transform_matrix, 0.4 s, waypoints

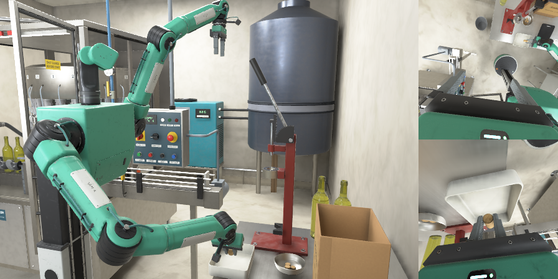R 591 69 81, -1 61 -79, -100 0 1, 23. L 425 522 866, 0 0 -100, 0 -100 0, 110. Camera 833 -1041 714, -28 95 -17, 96 28 0
right matrix: -0.001 -1.000 -0.005 0.591 -0.791 -0.002 0.611 0.069 -0.611 0.005 -0.791 0.081; gripper: 0.023
left matrix: 1.000 0.000 -0.002 0.425 0.000 -1.000 0.000 0.522 -0.002 0.000 -1.000 0.866; gripper: 0.110

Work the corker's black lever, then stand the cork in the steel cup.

right matrix: 0.392 -0.917 0.073 0.594 -0.722 -0.258 0.641 0.106 -0.569 -0.304 -0.764 0.152; gripper: 0.017
left matrix: 1.000 0.000 -0.001 0.426 0.000 -1.000 0.000 0.522 -0.001 0.000 -1.000 0.866
